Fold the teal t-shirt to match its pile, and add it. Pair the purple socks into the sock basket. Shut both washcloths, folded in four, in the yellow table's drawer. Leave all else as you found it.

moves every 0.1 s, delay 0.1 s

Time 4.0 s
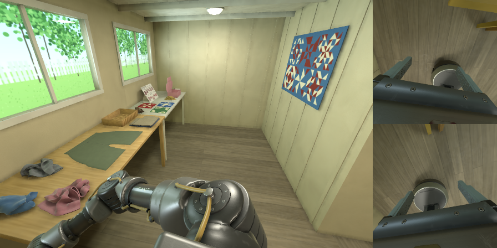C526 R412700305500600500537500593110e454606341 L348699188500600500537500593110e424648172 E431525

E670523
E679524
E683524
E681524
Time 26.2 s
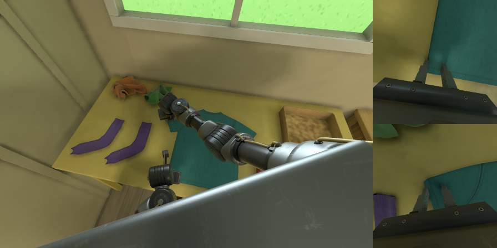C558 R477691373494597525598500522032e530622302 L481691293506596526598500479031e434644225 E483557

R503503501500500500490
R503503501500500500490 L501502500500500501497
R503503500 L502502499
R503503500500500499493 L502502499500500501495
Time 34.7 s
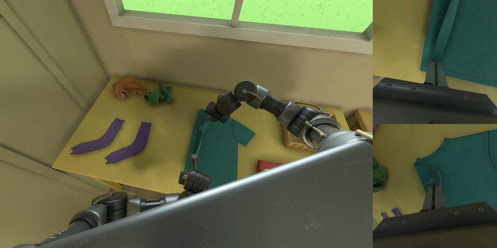C558 R529672362480593531587531462004e597609311 L503688288492596528597514478003e442635252 E483557

R470483506500491491500e464476534
R468488507500493492500e461480528
R467493506500495494500e459489519
R468496506500496495500
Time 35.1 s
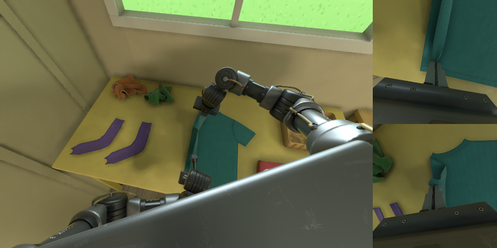C558 R517666365487595529594521473004e583602324 L503688288492596528597514478003e442635251 E483557

R474498505500497496500
R496500501500501500500
R518504496500504504500
R533508493500507508500
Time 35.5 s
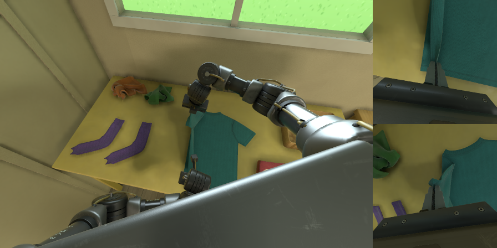C558 R508665367491595528596516476004e572600327 L504688288493596528597514478003e442635251 E483557

R534511493500507510500
R530517494500508511500
R525521494500508511500
R522525494500508511500
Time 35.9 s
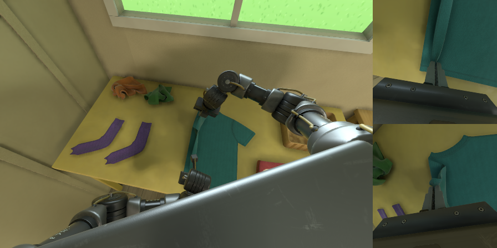C558 R520669364482594530590528467004e588604319 L503688288492596528597514478003e441635251 E483557

R522526495500508511500 L499500500
R521527496499508511500
R520527497499507511500
R514523497500505509500
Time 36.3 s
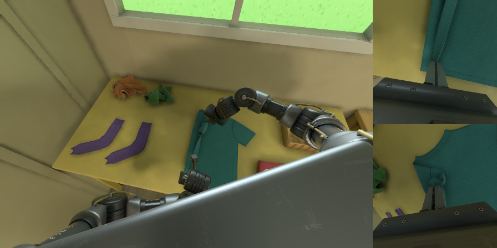C558 R529680362472591531581540457004e602609308 L503688288492596528597514478003e442635251 E483557

R509518498500504507500e512504486
R504509499
R502503500500501501500
hold
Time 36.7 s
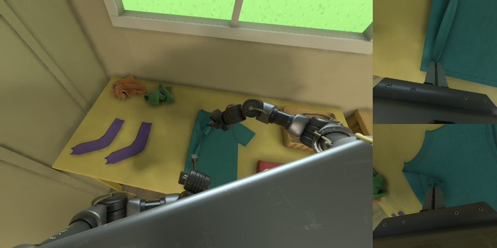C558 R534687361465588533574548452004e607611302 L503688288492596528597514478003e442635251 E483557

hold
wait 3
R501500499499500498510 L501500500500500500510
R502500498499500495523 L502499499500500500523
R503499498499500493500 L502499499
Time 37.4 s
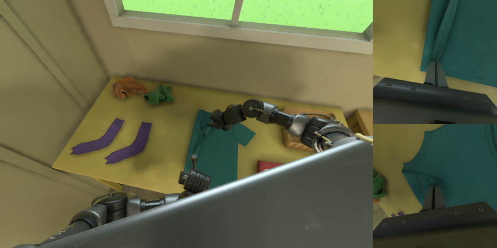C558 R534687361466588533574547452004e607611302 L503688288492596528597514478003e442635251 E483557

R503498498499500493524 L502499499500500500533
R503498498498500494500 L502500500e498502497
R502498498498500494500 L502499500
hold
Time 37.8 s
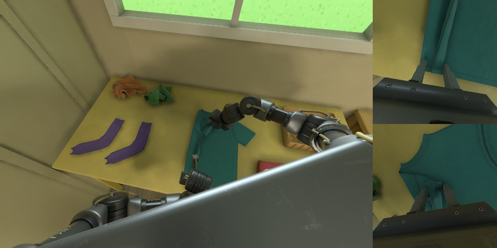C558 R536687360474591531578539451040e605610304 L504687288492596528597514478040e442635251 E483557

R500499500
L500500499
hold
hold
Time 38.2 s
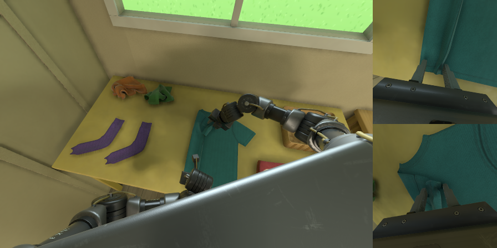C558 R536686360477593530579536451040e604610305 L505687288492596528597514478040e442636251 E483557

hold
hold
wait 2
Le495503494
L500500500e492504491
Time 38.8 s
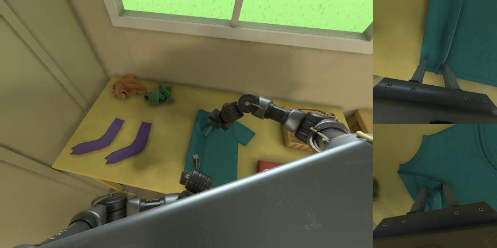C558 R536686360477593530579536451040e604610305 L505687288492596528597514478040e442636251 E483557

Le491505490
hold
Le494504492
L500500500500500499500
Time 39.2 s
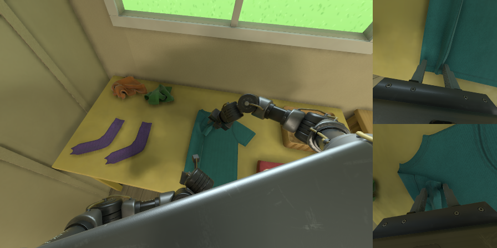C558 R536687360477593530579536451040e604610305 L505687288492596528597514478040e439637248 E483557

R501501499500500497500 L501501500500500498500
R501501497499499494500 L503500499500500497500e498504489
R503501495498498489500 L505501498499500495500e500506484
R506501493498497486500 L507501498498500493500
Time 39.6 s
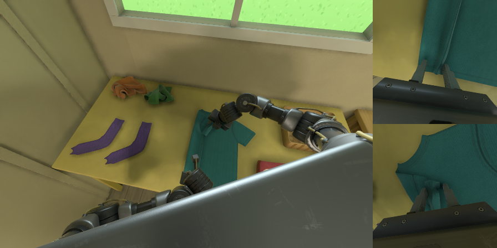C558 R536687359482594529581531451040e603610306 L505687287495596528597512478040e437638245 E483557

R508502491498497484500 L510502498498500492500
R511502490498497485500 L512501498499500492500
R516502488498497489500 L515501497
R523502486499497493500 L518501496500500498500
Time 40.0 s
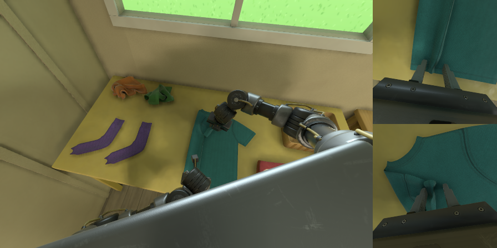C558 R540688356500597526588512454040e596610311 L510688287505597525598500478040e439641237 E483557

R528502485499497496500 L520501495
R528501485500497498497 L519500496500500500497
R527497486502496497500 L516496498503500499500
R524493486506494494500 L513492501507500498500
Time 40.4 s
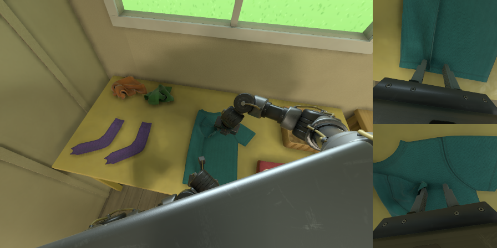C558 R550688350504597526590507458037e602609308 L517688285506596526598500478040e444640237 E483557

R515493491505495495500 L508493501506500499500
R506497496503498497500
R501499501501500499497 L501499500500500500497
R504494498502498498500 L502493501503500499500
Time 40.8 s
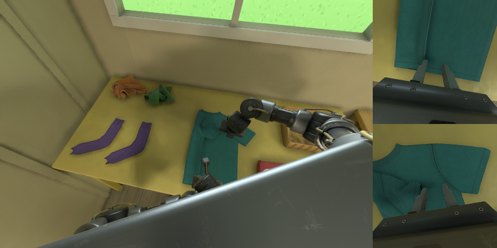C558 R556686347508595532593504463034e609607305 L520686285507595532598500478034e445639242 E483557

R509483495505496496500e508491501 L505483502506500498500
R511479494507495494500e509490502 L505478503508500498500e490491524
R508481495506496495500 L504481503506500499500e492492521
R505489497503497497500 L501488502504500500500
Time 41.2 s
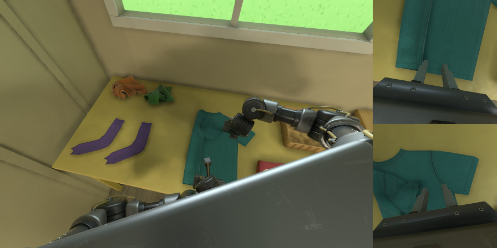C558 R559680345511592538595501468034e611605305 L522680286509591539598500478034e442637248 E483557

R502495499
R501499500500500499500
hold
hold
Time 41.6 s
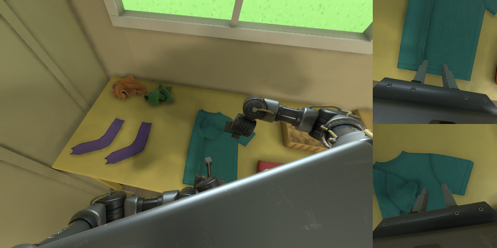C558 R560678344513591540595500470034e611604305 L522678286509591541598500479034e441635252 E483557

R500498500501498500500 L491497501500498499500
R501495500502495500500 L480495503501496499500
R501491499503492500500 L467492506502494500500
R501488499503489500500 L459490509502492500500
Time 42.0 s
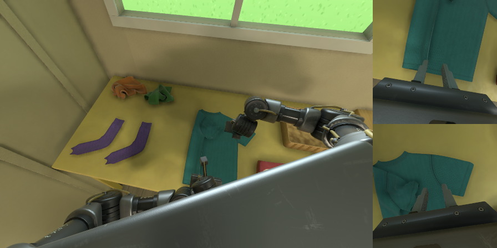C558 R560677344511590542597500474034e612604305 L517676287508590542598500482034e438635253 E483557

R500488499504488500500 L454490511502491500500
R500489500504489500500 L454491511502491500500
R500490499504489500500 L454491513503491500500
R499491499504489500500 L455491513502491500500
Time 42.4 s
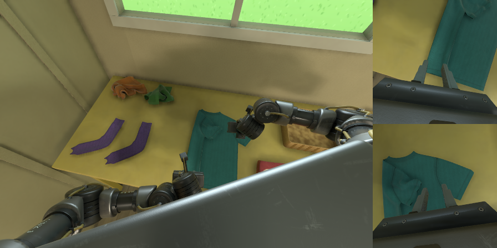C558 R561672344504588548599501489034e620599301 L499672292503589546600500494034e424632257 E483557

R499492499504490500500 L455492514502492501500
R499493499503490500500 L455493514502492501500e465489502
R498493499503490500500 L455494515502492500500e466489499
R498494499503490500500 L454494515502492500500e466490494
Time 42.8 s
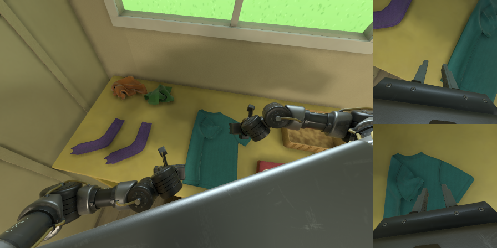C558 R560669344497585552600501504034e626595297 L481669298497587549600500506034e409628259 E483557

R497496498503489500500 L454494515502491500500
R497496497502487500500 L454494516501489500500
R496497495501487500500 L456496516500489500500
R496497494501487500500 L456496518500489501500
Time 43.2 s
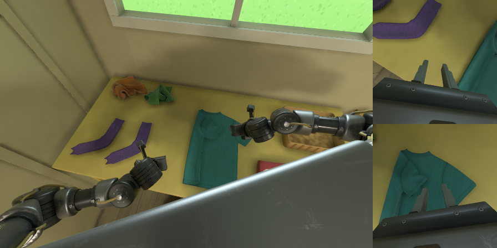C558 R559667343489584554598500520034e631592293 L463667304491587549598499519034e397625254 E483557

R495498492501487501500 L456496520500489501500
R494497492501488501500 L456496521500489500500
R494497491500488501500 L457497520500490500500
R494498491500488500500 L457496521501490501500
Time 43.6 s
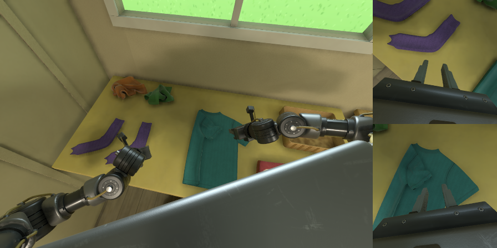C558 R557666340479583552593500537034e634589290 L445665312484587547594499534034e392627246 E483557

R494498491501489500500 L458496523501490501500
R493499490501489500500 L457497524501490500500
R493499489500489501500 L458498524500490500500
R493499488500489501500 L459497523500491501500
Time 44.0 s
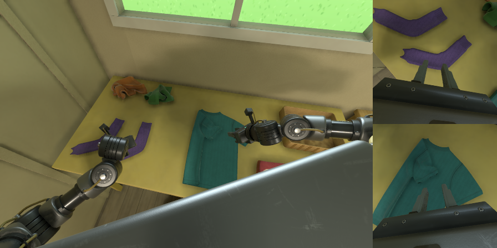C558 R554666336471583549586500551034e636587288 L428664322478587544589499546034e393630241 E483557

R493499489501489500500 L460497524500491501500
R493499489501490500500 L461498523501491500500
R494499491500492500500 L467499520501493500500
R496500493500494500500 L476499514500495500500
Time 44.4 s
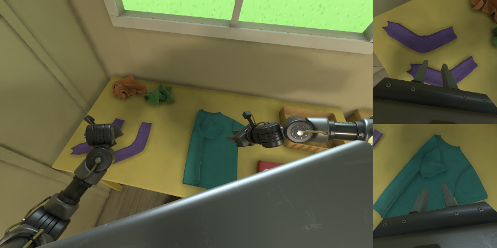C558 R552665332464582544578500563034e637586287 L412663331472587541582499557034e399632241 E483557

R498500496 L488499508500497501500
L496499503
hold
hold
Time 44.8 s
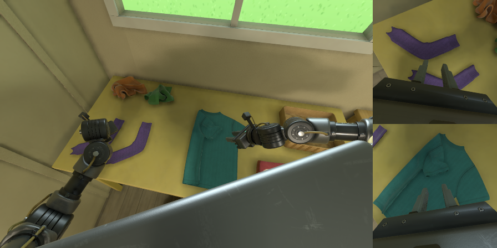C558 R551665330462582543575500566034e638586287 L407663334470587540580500560034e400632243 E483557

hold
B500500495
B500500487
B500500476
B500500467
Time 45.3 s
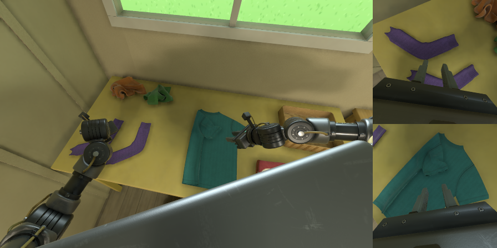C558 R551665330462582543575500566034e638586287 L407663334470587540580500560034e401632243 E483557

R501500499 L502499501 B500500457
B500500449
R501500499 B500500441
B500500435
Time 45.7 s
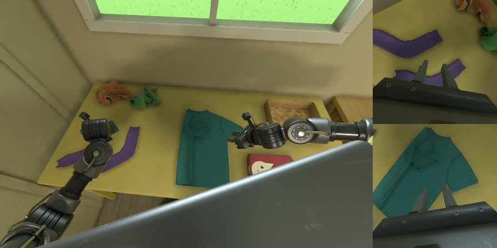C558 R551665330462582543575500566034e638585287 L407663334470587540580500560034e401632243 E483557

L500500500 B500500428
L501500500 B500500423
B500500418
R501500500 B500500415
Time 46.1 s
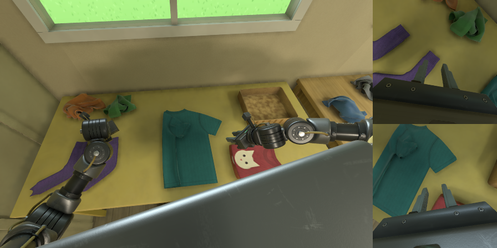C558 R551665330462582543575500566034e638585287 L407663334470587540580500560034e401632244 E483557

B500500414
B500500414
B500500415
B500500415
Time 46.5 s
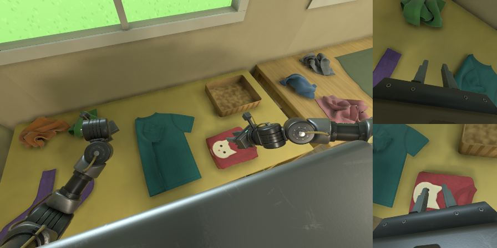C558 R551666330462582543575500566034e638585287 L407663334470587540580500560034e400632244 E483557

B500500419
B500500423
B500500428
B500500435
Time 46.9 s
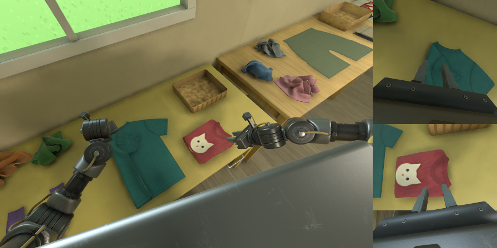C558 R551666330462582543575500566034e638585287 L407663334470587540580500560034e400632244 E483557

R499499500 B500500440
B500500448
B500500457
R499500500 L499500499 B500500467
